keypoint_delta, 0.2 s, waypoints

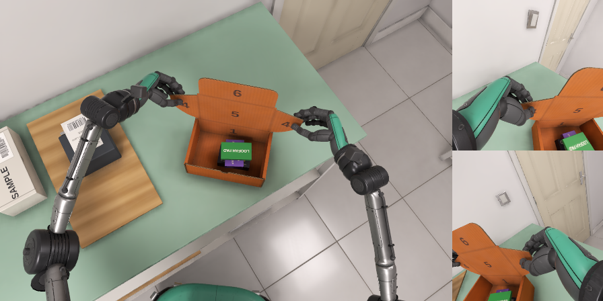R 199 786 372, -83 43 36, 34 -12 93, 12, tips 15 33 124, 21 60 125, 4 60 125, -13 62 122, -27 63 109. L -103 783 436, 70 71 2, 3 0 -100, 10, tips 15 -36 123, 21 -60 124, 4 -62 124, -13 -61 122, -27 -64 109. Base. Camera 962, 2 94 35, 100 -2 0

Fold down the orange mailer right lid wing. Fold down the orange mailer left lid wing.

R500500500503499507497501493t500504500i500496501m500496501r500495500l500496500 L500500500499500505499500496t500501502i500501501m500503501r500504500l500505500 B500500500
